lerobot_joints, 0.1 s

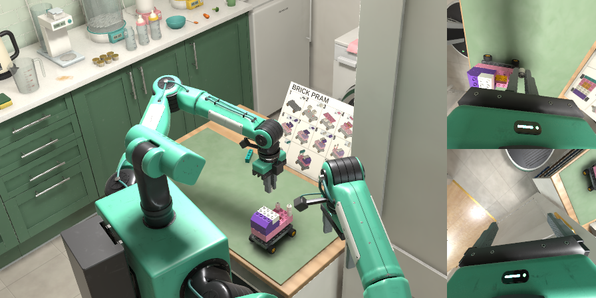R joints 133 65 -92 126 -52 108 -96, 364 -293 352, 0 0 -100, 30 96 0, 110. L joints 110 43 -106 115 102 -82 -10, 513 175 146, 0 0 -100, 98 20 0, 14. Torso joints 645. Base. Camera -309 -966 1314, 41 70 -58, 83 -55 -8
{"right_j1.pos": 133.4, "right_j2.pos": 65.0, "right_j3.pos": -92.2, "right_j4.pos": 125.5, "right_j5.pos": -52.3, "right_j6.pos": 108.4, "right_j7.pos": -96.3, "right_grip.pos": 100, "left_j1.pos": 110.0, "left_j2.pos": 43.3, "left_j3.pos": -106.3, "left_j4.pos": 115.0, "left_j5.pos": 102.1, "left_j6.pos": -81.9, "left_j7.pos": -9.9, "left_grip.pos": 13, "t1.pos": 644.9, "forward.pos": 0.0, "left.pos": 0.0, "turn_left.pos": 0.0}

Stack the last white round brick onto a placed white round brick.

{"right_j1.pos": 133.5, "right_j2.pos": 64.9, "right_j3.pos": -92.1, "right_j4.pos": 125.5, "right_j5.pos": -52.2, "right_j6.pos": 108.4, "right_j7.pos": -96.2, "right_grip.pos": 100, "left_j1.pos": 109.5, "left_j2.pos": 39.0, "left_j3.pos": -105.5, "left_j4.pos": 114.3, "left_j5.pos": 102.6, "left_j6.pos": -80.9, "left_j7.pos": -6.5, "left_grip.pos": 0, "t1.pos": 644.3, "forward.pos": 0.0, "left.pos": -0.1, "turn_left.pos": 0.0}
